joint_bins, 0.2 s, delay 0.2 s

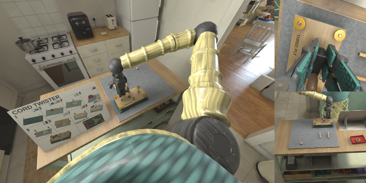R joints 111 58 62 131 -88 -76 -14, 551 -223 1038, 0 -1 -100, 99 -10 0, 18. Torso joints 750. Base. Head -36 50. Camera 112 -46 1594, 52 -38 -76, -59 -81 0

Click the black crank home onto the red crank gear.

128 128 128 128 127 129 129 0 128 128 128 128 128 128
